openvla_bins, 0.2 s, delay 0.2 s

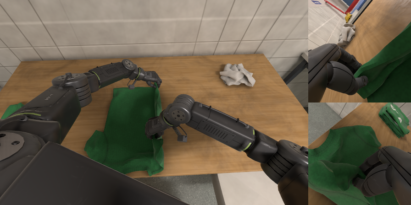R 8 136 588, 11 56 82, -99 8 8, 0, tips 14 39 102, 16 51 105, 4 49 105, -11 45 102, -24 46 92. L 10 -88 817, 28 44 85, -96 21 20, 0, tips 14 -37 102, 17 -50 105, 4 -50 105, -11 -44 103, -23 -45 92. Base. Head 22 55. Camera 1474, 0 -57 -82

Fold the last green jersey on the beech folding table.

115 133 135 127 131 126 0 128 128 128 128 128 128 128 128 128 128 128 128 128 128 128 124 129 130 128 132 126 0 128 128 128 128 128 128 128 128 128 128 128 128 128 128 128 128 128 128 128 128
